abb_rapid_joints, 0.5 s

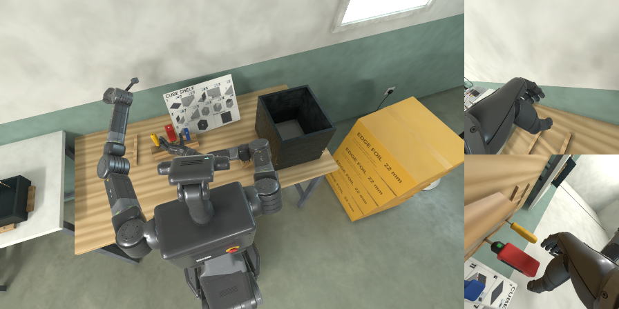R joints 59 20 -95 88 -52 -38 27, 569 69 965, 100 4 0, -4 100 0, 82, tips 15 -1 124, 21 95 125, 4 95 125, -12 96 122, -27 93 108. L joints 79 15 -48 47 12 -73 67, 759 260 1123, 36 1 -93, -70 -66 -28, 47, tips 15 -16 124, 21 -78 126, 4 -78 125, -13 -79 121, -27 -80 109. Torso joints 357. Base. Camera -242 -25 2033, 49 -15 -86, -31 -95 -2
T_ROB_R: MoveAbsJ [59.0,19.9,-95.4,87.9,-52.3,-37.6,27.2], vmax, fine, tool0;
T_ROB_R: g_MoveTo 81.6;
T_ROB_R: Set_thumb [15.2,-1.4,124.1];
T_ROB_R: Set_index [20.7,95.5,125.3];
T_ROB_R: Set_middle [4.3,94.9,125.1];
T_ROB_R: Set_ring [-12.1,95.6,121.6];
T_ROB_R: Set_little [-26.9,92.7,107.8];
T_ROB_L: MoveAbsJ [79.0,15.0,-48.2,47.3,12.0,-72.9,67.1], vmax, fine, tool0;
T_ROB_L: g_MoveTo 47.2;
T_ROB_L: Set_thumb [15.1,-15.7,124.5];
T_ROB_L: Set_index [21.1,-78.0,125.7];
T_ROB_L: Set_middle [3.7,-77.9,125.4];
T_ROB_L: Set_ring [-12.9,-78.6,121.1];
T_ROB_L: Set_little [-27.1,-80.4,109.1];
Set_torso [357.5];
Set_base [0.0,0.0,0.0];

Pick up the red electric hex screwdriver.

T_ROB_R: MoveAbsJ [54.2,17.7,-95.3,80.4,-63.7,-36.0,36.1], vmax, fine, tool0;
T_ROB_R: g_MoveTo 81.4;
T_ROB_R: Set_thumb [15.1,-1.0,124.2];
T_ROB_R: Set_index [20.7,95.8,125.2];
T_ROB_R: Set_middle [4.3,94.7,125.1];
T_ROB_R: Set_ring [-12.2,95.4,121.6];
T_ROB_R: Set_little [-27.9,96.5,105.8];
T_ROB_L: MoveAbsJ [79.0,15.0,-48.2,47.2,12.0,-72.9,67.1], vmax, fine, tool0;
T_ROB_L: g_MoveTo 47.1;
T_ROB_L: Set_thumb [14.6,-16.2,124.7];
T_ROB_L: Set_index [21.1,-78.1,125.7];
T_ROB_L: Set_middle [3.7,-77.8,125.4];
T_ROB_L: Set_ring [-13.0,-78.7,121.1];
T_ROB_L: Set_little [-27.1,-80.6,109.1];
